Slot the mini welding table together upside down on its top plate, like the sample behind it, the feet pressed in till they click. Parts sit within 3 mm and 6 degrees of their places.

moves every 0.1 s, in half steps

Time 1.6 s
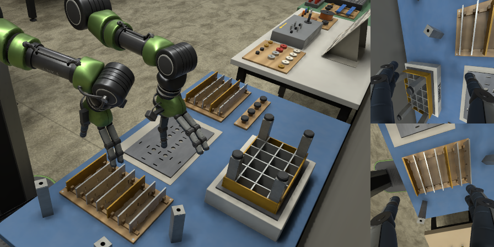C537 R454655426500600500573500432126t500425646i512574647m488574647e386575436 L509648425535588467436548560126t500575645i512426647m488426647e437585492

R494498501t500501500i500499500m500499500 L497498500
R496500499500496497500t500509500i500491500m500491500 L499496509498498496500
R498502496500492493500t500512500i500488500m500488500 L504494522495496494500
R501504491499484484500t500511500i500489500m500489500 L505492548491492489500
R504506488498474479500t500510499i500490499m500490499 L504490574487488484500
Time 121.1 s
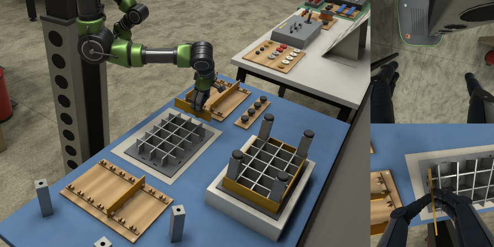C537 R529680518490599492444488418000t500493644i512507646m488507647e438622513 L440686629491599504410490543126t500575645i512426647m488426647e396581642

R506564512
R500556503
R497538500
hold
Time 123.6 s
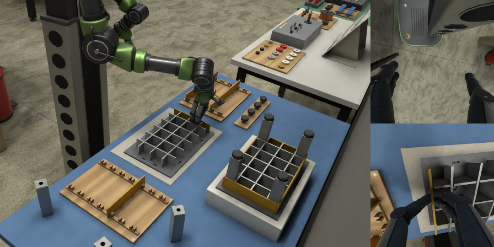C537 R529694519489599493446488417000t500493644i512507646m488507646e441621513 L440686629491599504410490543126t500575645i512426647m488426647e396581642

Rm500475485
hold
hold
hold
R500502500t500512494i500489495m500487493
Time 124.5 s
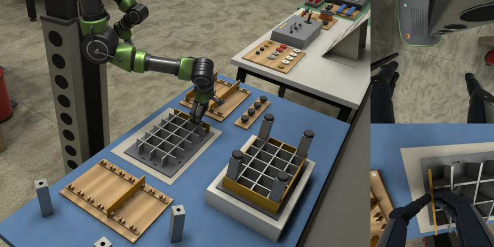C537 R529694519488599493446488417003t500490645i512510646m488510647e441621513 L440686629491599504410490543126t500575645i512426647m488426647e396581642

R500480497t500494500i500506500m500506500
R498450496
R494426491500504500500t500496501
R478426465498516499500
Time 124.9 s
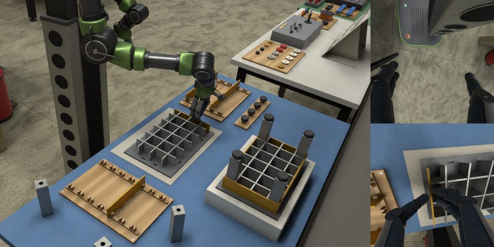C537 R529686518489599493445488418013t500484645i512515646m488515647e440622513 L440686629491599504410490543126t500575645i512426647m488426647e396581642

R461442434500530497500
R445468408500542497500
R437486392500548497500
R433496387498550496500
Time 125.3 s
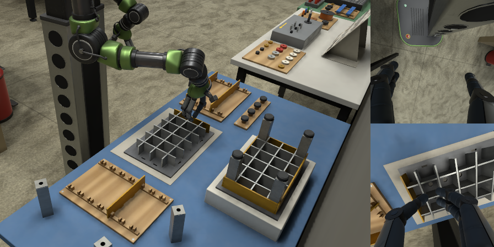C537 R521681503489599496428490432014t500484646i512515647m488515647e431622513 L440686629491599504410490543126t500575645i512426647m488426647e396581642

R434498385498550496500
R434500385498550496500
R434500385498550496500
R433502387497550498500
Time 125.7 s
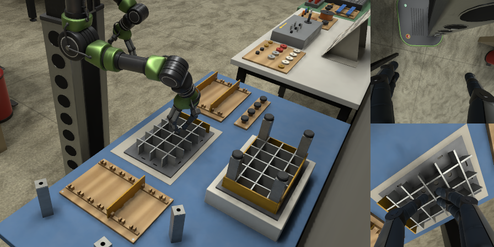C537 R510680485491600499411491454014t500484646i512515647m488515647e423622516 L440686629491599504410490543126t500575645i512426647m488426647e396581642

R433500387495550497500
R434500385495550497500
R434500385495550497500
R434500385498550496500
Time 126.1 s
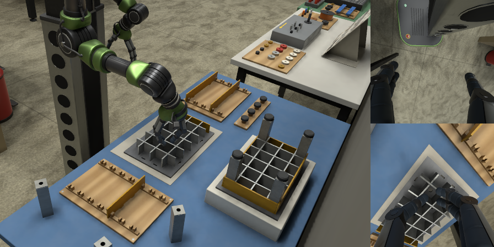C537 R499680467493600500402493481014t500484646i512515647m488515647e421622519 L440686629491599504410490543126t500575645i512426647m488426647e396581642

R434500385498550496500
R434500385498550496500
R434500385497550498500
R433500384497550498500
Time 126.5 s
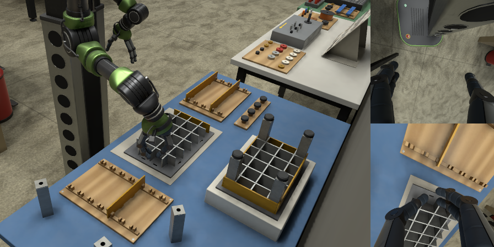C537 R489680449496600501400496509014t500484646i512515647m488515647e423622520 L440686629491599504410490543126t500575645i512426647m488426647e396581642

R433502384497550498500
R433500384497550498500
R434500385497550498500
R434502385497550498500
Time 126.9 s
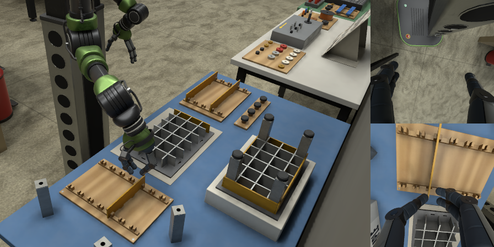C537 R478681430498600501407498536014t500484646i512515647m488515647e427622515 L440685629491599504410490543126t500575645i512426647m488426647e396581642

R438506390497548498500
R449526410497538498500
R464548436498528499500
R480560466
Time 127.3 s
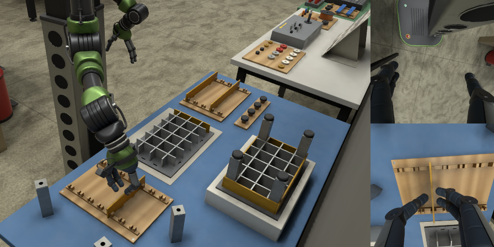C537 R470685416500600501416499554014t500484646i512515647m488515647e430622508 L440685628491599504410490543126t500575645i512426647m488426647e396581642

R492558484
R498540496497502500500
hold
hold
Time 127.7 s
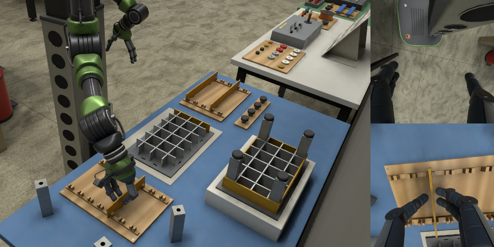C537 R469692415500600500417499556014t500484646i512515647m488515647e430622506 L440685628491599504410490543126t500575645i512426647m488426647e396581642

hold
hold
Rt500505500i500495500m500494500
hold
Rt500505500i500495500m500494500
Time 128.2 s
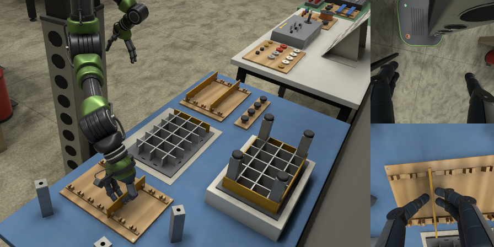C537 R469692415500600500417500556008t500487646i512512647m488512647e430622506 L440685628491599504410490543126t500575645i512426647m488426647e396581642

Rt500505500i500495500m500494500
Rt500505500i500495500m500494500
Rt500505500i500495500m500498499
Rt500505497i500496498m500494497
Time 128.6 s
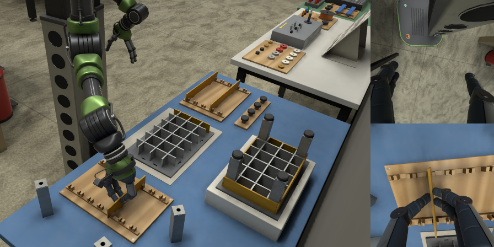C537 R469692415500600500417500556001t500490646i512508647m488508648e430622506 L440685628491599504410490543126t500575645i512426647m488426647e396581642

Rt500516491i500489494m500486493
Rt500524485i500481490m500479489
Rt500526484i500479489m500477488
hold
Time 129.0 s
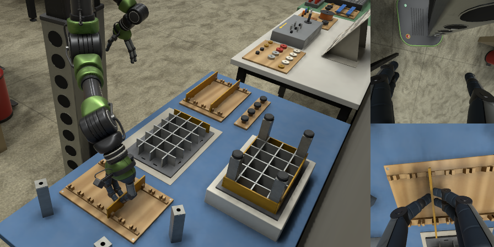C537 R469692415500600500417500556000t500493644i512508646m488508647e430622506 L440685628491599504410490543126t500575645i512426647m488426647e396581642

Rm500477488
hold
hold
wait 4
R502480501
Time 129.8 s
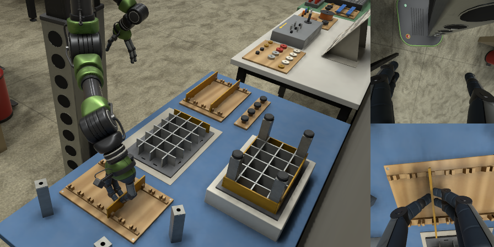C537 R469692415500600500417500556000t500493644i512508646m488507647e430622506 L440685628491599504410490543126t500575645i512426647m488426647e396581642

R502450501
R502422504500496500500
R505410511500490500500
R510424524502480501500
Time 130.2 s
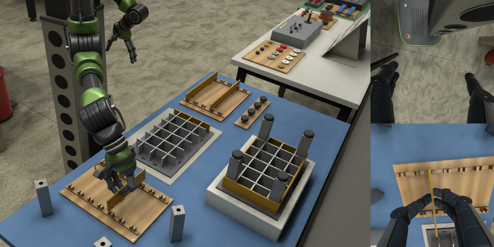C537 R470682415500600500416500554000t500493644i512507646m488507647e430622507 L440685628491599504410490543126t500575645i512426647m488426647e396581642

R516450536500468503500
R522474545502458504500
R524490549502452504500
R525496552502450504500
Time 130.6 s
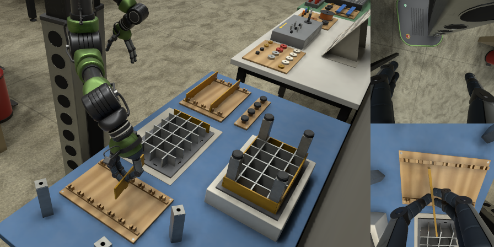C537 R472676421498600500407498537000t500493644i512507646m488507647e429622509 L440685628491599504410490543126t500575645i512426647m488426647e396581642

R525498552502450504500
R525498552500450503500
R525498552500450503500
R525498552502448504500
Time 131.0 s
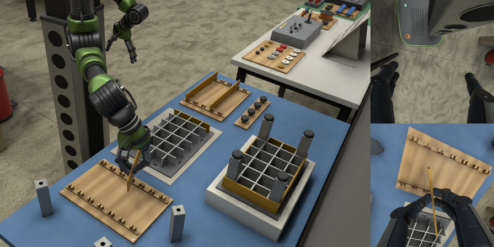C537 R476676429496600499401496509000t500493644i512507646m488507647e429622512 L440685628491599504410490543126t500575645i512426647m488426647e396581642

R525498552502448504500
R525498552502448504500
R526498553502450504500
R526498553502450504500t500524486i500479489m500477487
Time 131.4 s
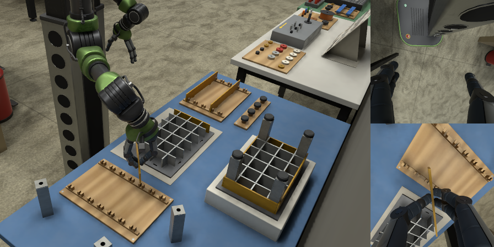C537 R480676438494600498402493480000t500493644i512507646m488507647e428622513 L440685628491599504410490543126t500575645i512426647m488426647e396581642

R526498553502450504500
R524498553502450504500
R524498553502450504500
R525498552502450504500
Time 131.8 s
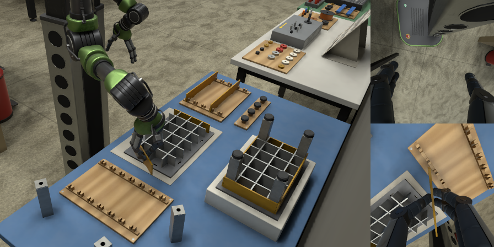C537 R484676446492600496412491454000t500493644i512507646m488507647e428622513 L440685628491599504410490543126t500575645i512426647m488426647e396581642

R525498552502450504500
R525500552500450503500
R525500552500450503500
R524508549502452504500
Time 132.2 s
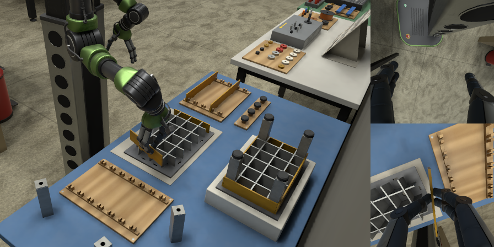C537 R488676454491599494428489431000t500493644i512507646m488507647e428622514 L440685628491599504410490543126t500575645i512426647m488426647e396581642

R522520545502454504500
R516538536502464504500
R510556524502478501500
R504564512
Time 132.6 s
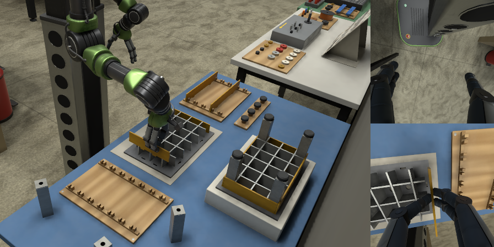C537 R491681460491599493445489417000t500493644i512507646m488507647e428622513 L440686629491599504410490543126t500575645i512426647m488426647e396581642

R502564504
R500550503
R500530500
hold
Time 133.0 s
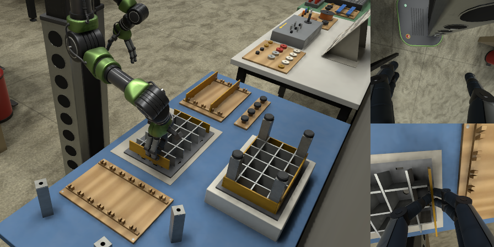C537 R491691461491599493446489417000t500493644i512507646m488507647e428622513 L440685628491599504410490543126t500575645i512426647m488426647e396581642

hold
hold
hold
R503500507503500500500
R506504509505500496500
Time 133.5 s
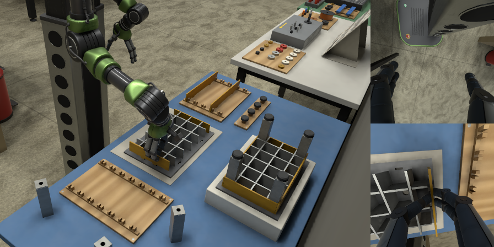C537 R491691461492599493446490417000t500493644i512507646m488507647e429622513 L440685629491599504410490543126t500575645i512426647m488426647e396581642

R508508510
R505508506
R500506503499500502500
R500504500495500504500
